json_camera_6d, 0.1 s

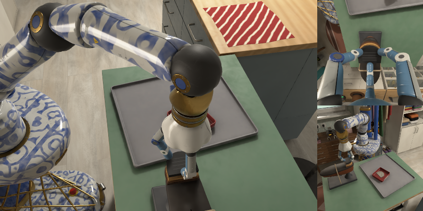R 49 111 605, -2 64 77, 95 26 -20, 41, tips 0 -28 146, 25 15 147, -24 14 147. Camera 741, 2 -65 -76
{"arm": {"position": [0.049, 0.111, 0.605], "rotation": [0.324, -0.722, 0.612, 0.946, 0.258, -0.197], "gripper": 0.041, "thumb": [0.000, -0.028, 0.146], "index": [0.025, 0.015, 0.147], "middle": [-0.024, 0.014, 0.147]}}

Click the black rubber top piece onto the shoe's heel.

{"arm": {"position": [0.050, 0.115, 0.608], "rotation": [0.321, -0.722, 0.613, 0.947, 0.255, -0.195], "gripper": 0.026, "thumb": [0.000, -0.015, 0.141], "index": [0.007, 0.005, 0.139], "middle": [-0.006, 0.004, 0.139]}}
